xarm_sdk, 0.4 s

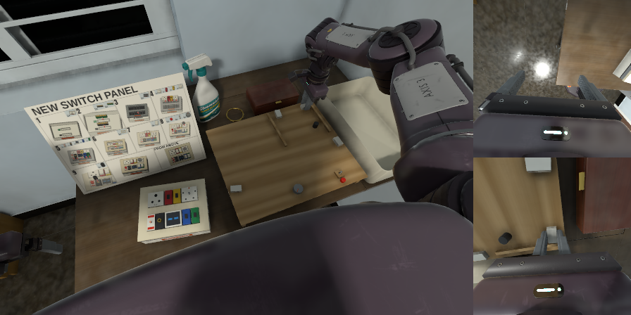R 584 -474 71, 0 0 -100, 100 -8 0, 19. L 332 421 127, 0 0 -100, 0 -100 0, 110. Base. Head -20 60. Camera 118 -22 698, 47 -17 -87, -34 -94 0
right.set_servo_cartesian([584.2, -473.9, 70.9, 179.8, 0.1, 85.4])
right.set_gripper_position(145)
left.set_servo_cartesian([332.2, 420.7, 126.9, 179.9, 0.1, 0.0])
left.set_gripper_position(850)
base.move(0.0, 0.0, 0.0)
head.move(-20.0, 60.1)

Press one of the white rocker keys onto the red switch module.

right.set_servo_cartesian([582.0, -467.7, 85.8, 179.8, 0.2, 85.7])
right.set_gripper_position(0)
left.set_servo_cartesian([332.4, 420.7, 126.8, 180.0, 0.1, 0.0])
base.move(0.1, 0.0, 0.0)
